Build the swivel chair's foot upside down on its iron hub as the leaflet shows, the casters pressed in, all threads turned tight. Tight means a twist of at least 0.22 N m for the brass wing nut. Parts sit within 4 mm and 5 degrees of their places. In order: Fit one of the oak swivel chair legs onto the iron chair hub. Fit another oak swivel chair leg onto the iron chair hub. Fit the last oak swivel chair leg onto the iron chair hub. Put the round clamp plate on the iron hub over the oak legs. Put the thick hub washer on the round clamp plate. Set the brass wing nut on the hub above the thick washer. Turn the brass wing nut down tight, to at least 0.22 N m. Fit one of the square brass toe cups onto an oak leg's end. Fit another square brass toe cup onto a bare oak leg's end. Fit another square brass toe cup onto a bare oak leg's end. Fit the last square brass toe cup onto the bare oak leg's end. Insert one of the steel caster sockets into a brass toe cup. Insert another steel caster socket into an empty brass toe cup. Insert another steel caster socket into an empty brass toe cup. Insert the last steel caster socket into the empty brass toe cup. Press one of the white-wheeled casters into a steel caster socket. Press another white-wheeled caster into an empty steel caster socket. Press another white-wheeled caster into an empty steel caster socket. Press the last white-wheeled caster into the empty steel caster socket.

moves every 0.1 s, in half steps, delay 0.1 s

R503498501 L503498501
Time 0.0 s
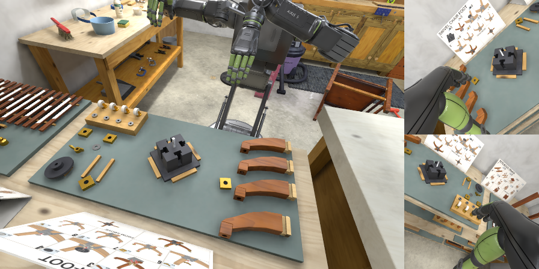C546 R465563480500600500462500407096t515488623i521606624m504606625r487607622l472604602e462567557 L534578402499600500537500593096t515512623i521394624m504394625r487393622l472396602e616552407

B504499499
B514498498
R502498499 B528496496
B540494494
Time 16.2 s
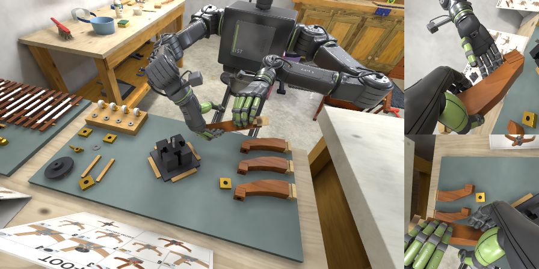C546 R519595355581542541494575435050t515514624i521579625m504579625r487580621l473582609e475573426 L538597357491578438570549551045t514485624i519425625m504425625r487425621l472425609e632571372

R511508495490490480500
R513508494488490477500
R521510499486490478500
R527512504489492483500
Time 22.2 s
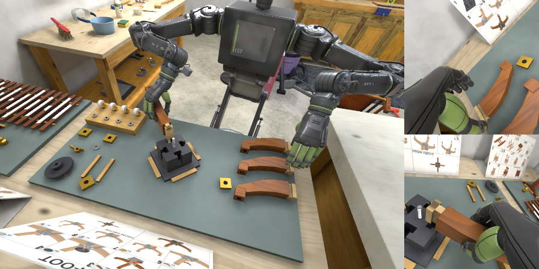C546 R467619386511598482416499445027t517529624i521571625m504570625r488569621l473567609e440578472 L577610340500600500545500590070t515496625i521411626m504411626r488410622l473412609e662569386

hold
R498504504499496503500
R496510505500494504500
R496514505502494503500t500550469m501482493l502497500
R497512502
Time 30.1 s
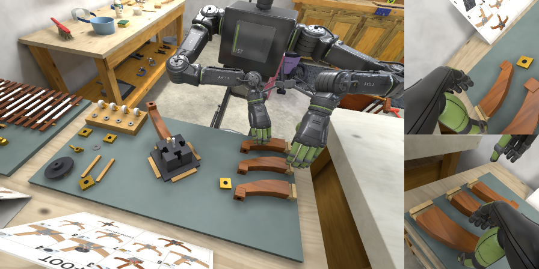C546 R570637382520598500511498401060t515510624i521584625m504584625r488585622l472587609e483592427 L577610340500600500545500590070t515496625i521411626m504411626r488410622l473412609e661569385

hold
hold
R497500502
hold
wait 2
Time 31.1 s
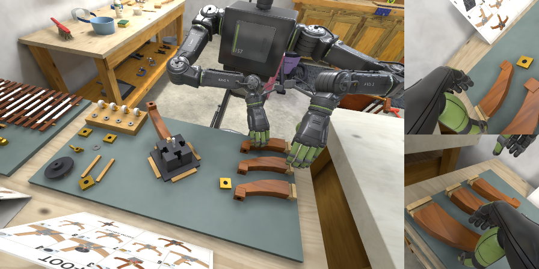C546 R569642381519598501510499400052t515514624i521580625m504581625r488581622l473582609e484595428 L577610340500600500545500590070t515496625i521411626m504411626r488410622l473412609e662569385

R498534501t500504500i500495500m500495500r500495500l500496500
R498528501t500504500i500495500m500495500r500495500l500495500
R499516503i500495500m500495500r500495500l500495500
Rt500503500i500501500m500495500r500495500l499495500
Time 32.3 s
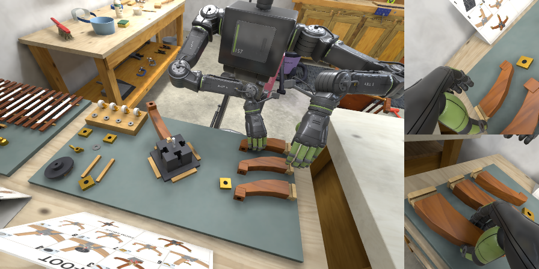C546 R569649381519598501510499401033t516524624i520573625m504571625r487570622l473571609e484598430 L576610340500600503544498590062t515492625i521415626m504414626r488415622l473416611e660569384

R498470501i500468489m501480493r501490497e501480490 L460482511528490499500t500497500i500504500m500505500r500504499l499498499
R494444499e496466486 L452478514534488497500t500501500m500501500r500502499l499499498
R480420494492498503500t504553469i501467488l500499500e481454488 L450478518536488496500t501487498i500508499m500504499r500501500l499501498
R459410491484496505500e463448498 L450478518536488496500t500498500i500501500m500503500l500497498
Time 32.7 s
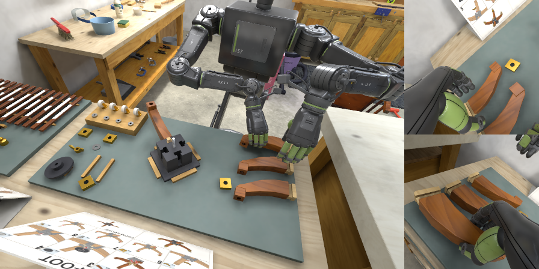C546 R567639380518598499510497401032t520525624i518574625m504570625r488567621l472569609e482592428 L567606343501596526536475590051t515486624i521421626m504418625r488420621l473418610e647567377

R441414485478494507500e447450510 L450478518536488496500t501482497i500510499m500507499l500500499
R428424480472492508500t500552469r501494499e438456523 L449478516536488496500t499505500i500497500m500501500
R423430476470492509500e438460530 L451480517537488498500
R423432476470492509500t498552469i506466488e435460536 L451480517537486498500t499510501
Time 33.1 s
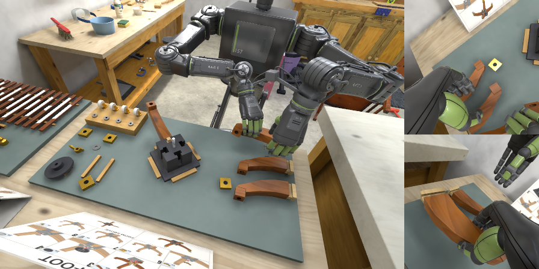C546 R552622375512597481516479403031t522526624i514573624m503570625r488566621l472568609e469582432 L556601348499585552527450582044t515482624i521423625m504422625r488420622l473418609e633565372

R424432477469492508500e437462542 L451480517536486496500
R424432477469492508500t497552469r500494498 L451480517536488496500
R423430476470492509500 L451480517536488496500
R424434477472492508500t497552469i505466487 L452482518534488497500
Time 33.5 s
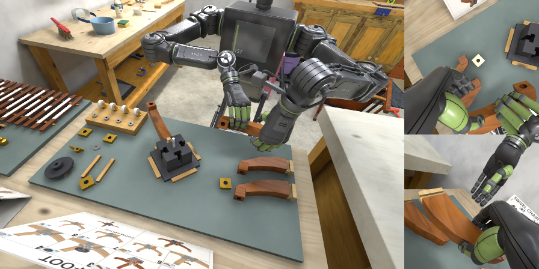C546 R536607368507592461524460411031t520525624i515573625m503570625r487566621l472568609e457575442 L545597351495568573518429568050t515486624i521421625m504421625r488420622l473418609e618564370

R437446483475494506500 L460486516529490498500
R454458487482496505500t497553469i502467488l500497500 L470488512522492498500
R477476493490498504500t501555468i495472490m500482493r501492498l498496500 L485492507512496500500
R492490498t506556468i496475491m500483493l497496500 L498496504
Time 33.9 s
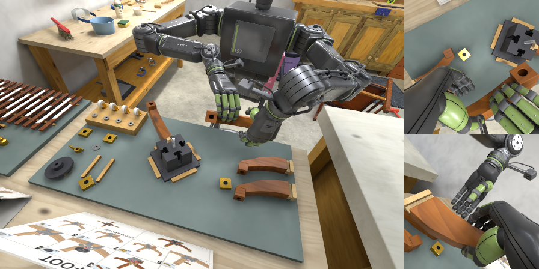C546 R525598365505586449529450418033t510522624i521571625m504570625r487570622l473569609e450572449 L538594354492555583514418556050t515486624i521421625m504421625r488420622l473418609e609564370

Rt509556468i500473490m501482493l498496500
hold
hold
hold
R502498503499500498500t510556468l497496500
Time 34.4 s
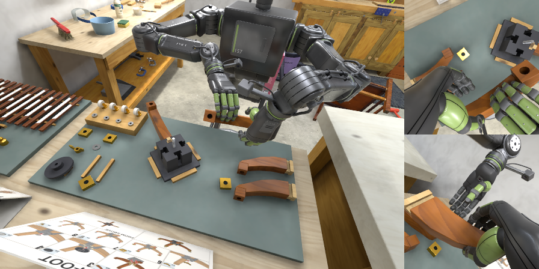C546 R525598365505586449529450418033t510522624i524570625m504570625r487570622l474570609e450572449 L539594354492555583514418556050t515486624i521421625m504421625r488420622l473418609e609564370

R504498502
hold
Rt511556468l496498500
hold
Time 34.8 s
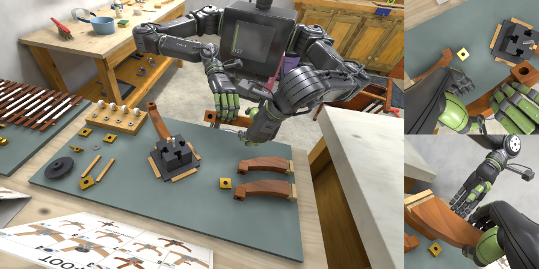C546 R525598365505586449529450419033t511522624i524571625m504570625r487570622l474569610e450572449 L539594354492555583514418556050t515486624i521421625m504421625r488420622l473418609e609564370

hold
Rt511556467l495500500 L500512522
L499526539503498501500
L498532546
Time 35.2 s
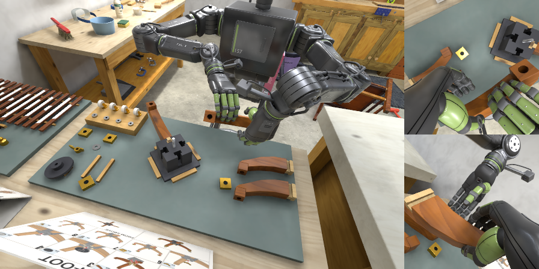C546 R525598365505586449529450419033t513522624i524571625m504570625r488569622l473569610e450572449 L538597358491554583514418555050t515486624i521421625m504421625r488420622l473418609e611567370

L497530544t500494500i500505500m500505500r500505500l500506500
L496526543
L498520537i500505500m500505500r500505500l500506500e515514502
L498510523t500496500i500505500m500505500r500505500l500506500e507500500
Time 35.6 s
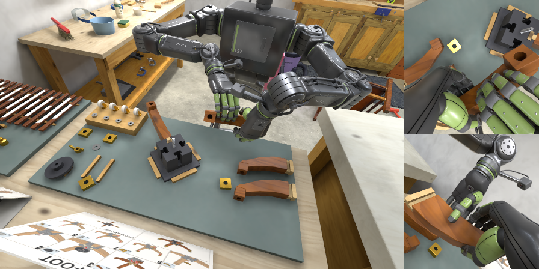C546 R525598365505586449529450419033t513522624i524571625m504570625r488569622l472569610e450572449 L538603367491554584514418555040t515480624i521426625m504426625r488425622l473424609e615571370

Rt511556467i496471490 Lt500496500i500505500m500505500r500505500l500505500e500498500
Li500505500m500505500r500505500l500505500
Lt500496500i500505500m500505500r500506500l500505500
Ri499469488r501492498l499500500 Lt500501500i500505500m500499500r500506500l500505500
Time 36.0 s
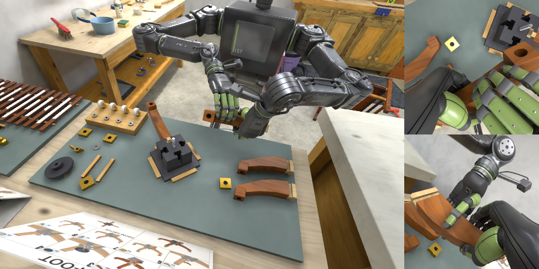C546 R525598365505586449529450419033t517523624i521573625m504570625r487567622l470569610e450572449 L537604367491554584514417555032t515478624i521431625m504431625r488431622l473430609e616571370

L500498504t502478494i500510497m500505498r500503499
Lt505456481i500520492m501511495r500506498l500501500
Rr500492498l500498500 Lt508443466i499529487m501516494r500509497l500502500
Rt504546479i497476493m500486495r500494498 Lt508446467r500508497l500503500
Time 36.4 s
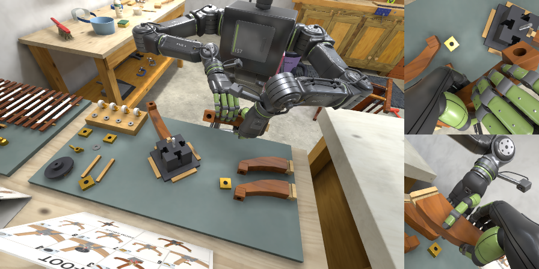C546 R525598365505586449529450419033t517523624i523573625m504570625r488568622l471569609e450572449 L537604368491554584514417555028t515475624i523433625m504432624r487432622l473432609e616571370

Rt501517496i499492498m500495498r500498499l500499500 Lt508445467i497531487m500516494r501509497
Rt500499500i500501500m500501500r500501500l499502500 Ll500504499
Rt500497500i501503500m500503500r500503500l499505500 Li494531486
Rt500496499i501505500m500505500r500505500l500507500 Lr501508498l501504499
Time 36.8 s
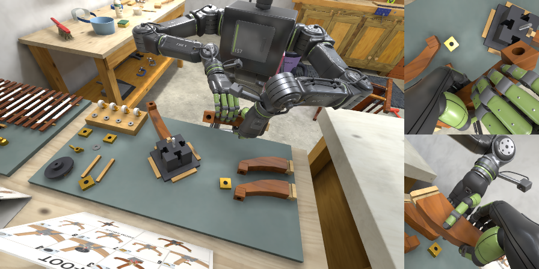C546 R525598365505586449529450419038t517520624i523575625m504571626r488569622l471571610e450572449 L537604367491554584514417555027t516474624i521432625m503433624r488433621l472434609e616571370

Rt500489499i500512500m500512500r500513500l501512500
Rt499490500i499509500m500508500r500510500 Lt506447467i500534485m502517494l501501500
Rt499495501i498502500m500504500
R500496504t499497501i498500500m500504500r500506500l500506499 Lt504448468i500536484l500501500
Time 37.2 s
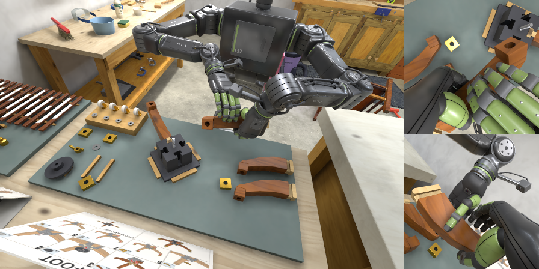C546 R525598365505586449529450419058t516510624i522584625m504581626r488580622l472582610e450572449 L537604367491554584514417555027t518473624i519430626m504433625r488435621l473436608e616571370

R498478515t499499500m500503500
R493454526l500503500e486464516 L500498500
R473438529t499500500 L500512488499504503500
R450434525501502502500 L499526479497510507500
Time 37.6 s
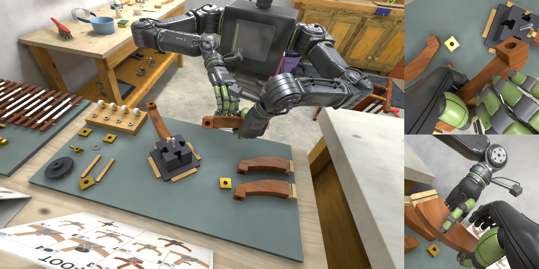C546 R523590369505586448529449419060t515509624i521584625m504584626r488585622l472587609e447566453 L537605366491554584515418554027t518473624i521431626m504433625r488434621l473436609e615571370

R427462520509508499500 L492530484498518511500
R417490515515516498500 L485516495496528517500
R425516517518524495500 L482508505496532519500
R439530520521528496500 L481504507494532520500
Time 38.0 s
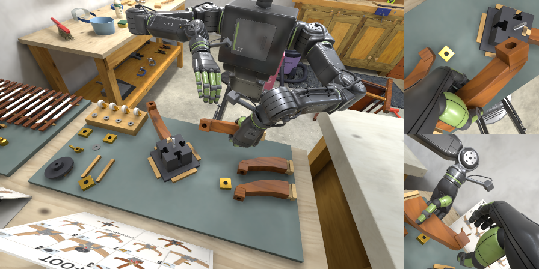C546 R506587373502590456518457412060t515509624i521584625m504584626r488585622l472586609e442561463 L535610364501555583534421552027t518473624i521431626m504433625r488434621l473436609e612574371

R449538521523528495500 L484504508496534519500t503448468m500517493l501502500
R448540519523528495500e497494514 L485504510497534521500
R448540519523528495500e498498511 L482502509497532521500
R449536521524528497500e496502509 L483502511496532519500
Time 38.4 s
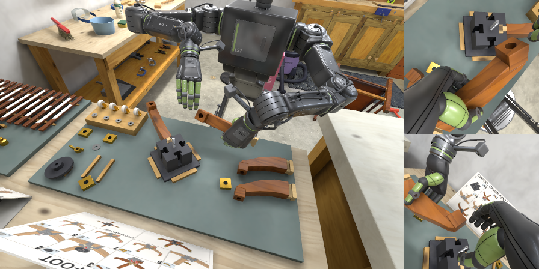C546 R495596377499596472497472404060t515509624i521584625m504584626r488585622l472586609e440561467 L531612366513558580557429542027t517473624i521431626m503433625r488434621l474436609e607578371

R449534521524528497500e497504507 L482498509494532520500
R448540519523528495500e499506506 L485504510496532519500
R450540518523528495500e497504507 L485504510496532519500
R451538519521526496500e499502506 L483504511496534519500
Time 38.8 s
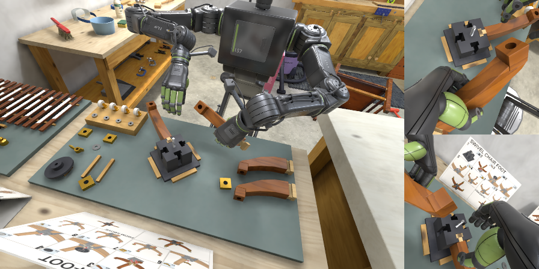C546 R483605382499599490476490404060t515509624i521584625m504584626r488585622l472586609e440562469 L528613367523564574575440528027t517473624i521431626m503433625r488434621l474436609e603579372

R460530516518522498500 L485502510496534519500t502448468l501502500
R470522512513516499500 L486502511497532521500
R485510507509510499500 L486504511497532521500
R498502504 L485502510496532519500
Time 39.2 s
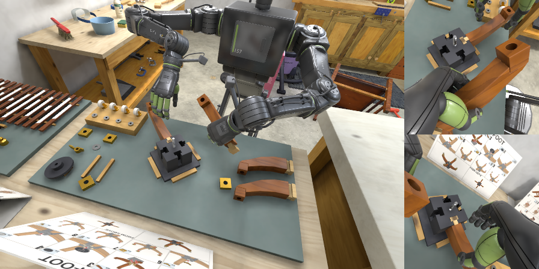C546 R476610385500600500463500407060t515509624i521584625m504584626r488585622l472586609e439563470 L524615369530570565588453509027t516474624i521431626m503432625r488434622l474435609e598580374

R503498501500500500500 L485502510496534519500
L485502510496534519500
L486502511496532519500
L488502510496532519500
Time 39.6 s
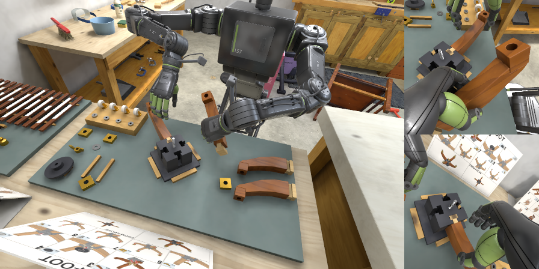C546 R476611385500600500463500407060t515509624i521584625m504584626r488585622l472586609e439563470 L521616370535576554593466487027t516474624i521431626m503432625r488434622l474435609e592581375

L488502510496534519500
L486502511497534521500t503448469m501518492l502503499
L486502511497532521500
L488502510496532519500
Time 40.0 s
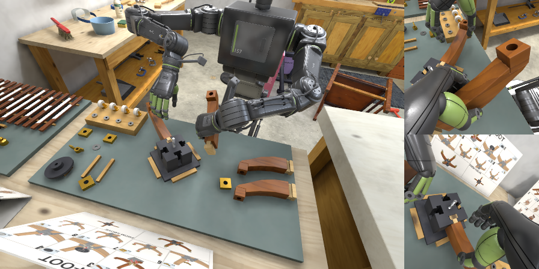C546 R476611385500600500463500407060t515509624i521584625m504584626r488585622l472586609e439563470 L517617372535583543591480465027t516474624i521431626m503433625r488434622l474435609e586581377

L489502509496532519500
L488502510496532519500e470488509
L488502510496534519500
L488502510496534519500
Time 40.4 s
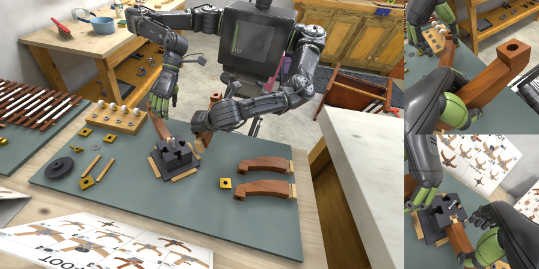C546 R476610385500600500463500407060t515509624i521584625m504584626r488585622l472586609e439562470 L514619373532589532582490444027t516474624i521431626m503433625r488434622l474435609e581580379

L489502512496532519500
L488502510496532519500e474484512
L488502510496534519500e471476511
L489502509497532518500e473476513
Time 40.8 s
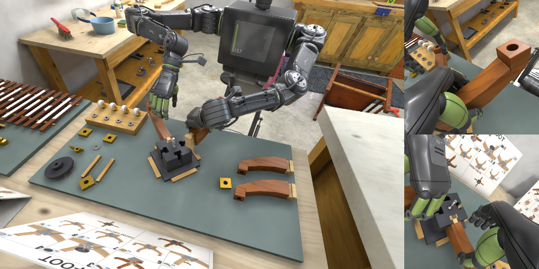C546 R476611385500600500463500407060t515509624i521584625m504584626r488585622l472586609e439563470 L510621375526594522566499425027t516474624i521431626m503433625r488434622l474435609e575577382

L492500510498526515500e479482511
L495498508499520513500t502448469l501502499e482486509
L500498504498512508500e490492504
hold
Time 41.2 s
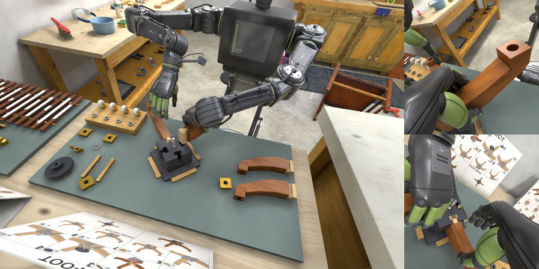C546 R476611385500600500463500407060t515509624i521584625m504584626r488585622l472586609e439563470 L508621376520596517554504416027t515474624i521431626m503433625r488434622l474435609e572574383

Lm502518492l501502500
hold
hold
hold
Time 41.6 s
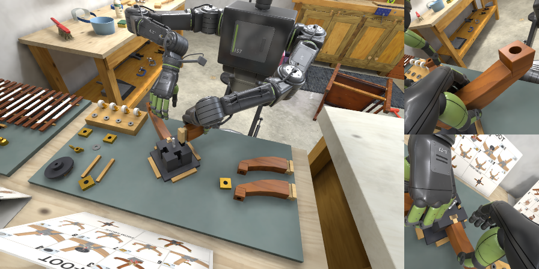C546 R476610385500600500463500407060t515509624i521584625m504584626r488585622l472586609e439563470 L508621376520596517554504416027t514474624i522432625m505433625r488433622l474433609e573574383

R503496501
L506496501
hold
hold
